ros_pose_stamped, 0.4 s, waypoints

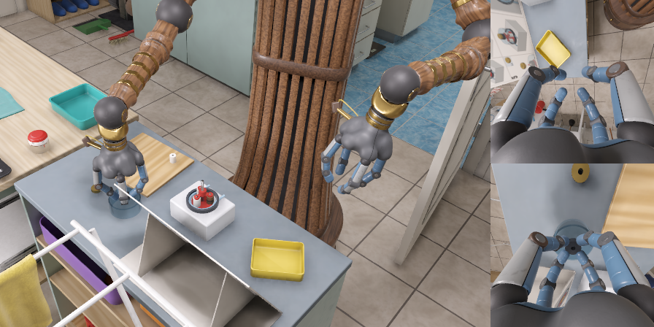R 685 -344 67, -1 0 -100, -53 85 1, 27, tips 0 -22 179, 25 0 178, 0 25 179, -23 0 178. L 633 246 264, 9 -25 -96, -97 -23 -3, 48, tips 0 39 179, 29 0 180, 0 -29 180, -29 0 180. Camera 1584 241 1069, -74 -19 -64, -29 95 5
right_pose: {position: {x: 0.6851, y: -0.3438, z: 0.0670}, orientation: {x: 0.277, y: -0.961, z: -0.002, w: 0.006}}
right_gripper: {position: 0.0274}
right_thumb: {thumb_x: 0.0000, thumb_y: -0.0216, thumb_z: 0.1785}
right_index: {index_x: 0.0245, index_y: 0.0003, index_z: 0.1784}
right_middle: {middle_x: -0.0002, middle_y: 0.0254, middle_z: 0.1785}
right_ring: {ring_x: -0.0225, ring_y: 0.0004, ring_z: 0.1785}
left_pose: {position: {x: 0.6331, y: 0.2456, z: 0.2642}, orientation: {x: 0.777, y: -0.615, z: 0.113, w: 0.071}}
left_gripper: {position: 0.0481}
left_thumb: {thumb_x: 0.0000, thumb_y: 0.0386, thumb_z: 0.1793}
left_index: {index_x: 0.0291, index_y: 0.0000, index_z: 0.1796}
left_middle: {middle_x: 0.0000, middle_y: -0.0291, middle_z: 0.1796}
left_ring: {ring_x: -0.0291, ring_y: 0.0000, ring_z: 0.1796}

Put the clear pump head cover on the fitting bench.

right_pose: {position: {x: 0.6853, y: -0.3432, z: 0.0588}, orientation: {x: 0.265, y: -0.964, z: 0.001, w: 0.002}}
right_gripper: {position: 0.0284}
right_thumb: {thumb_x: 0.0000, thumb_y: -0.0228, thumb_z: 0.1787}
right_index: {index_x: 0.0258, index_y: 0.0001, index_z: 0.1786}
right_middle: {middle_x: 0.0000, middle_y: 0.0265, middle_z: 0.1787}
right_ring: {ring_x: -0.0237, ring_y: 0.0005, ring_z: 0.1786}
left_pose: {position: {x: 0.6329, y: 0.2459, z: 0.2643}, orientation: {x: 0.777, y: -0.615, z: 0.113, w: 0.070}}
left_gripper: {position: 0.0237}
left_thumb: {thumb_x: 0.0000, thumb_y: 0.0271, thumb_z: 0.1771}
left_index: {index_x: 0.0191, index_y: 0.0000, index_z: 0.1762}
left_middle: {middle_x: 0.0000, middle_y: -0.0191, middle_z: 0.1762}
left_ring: {ring_x: -0.0191, ring_y: 0.0000, ring_z: 0.1762}
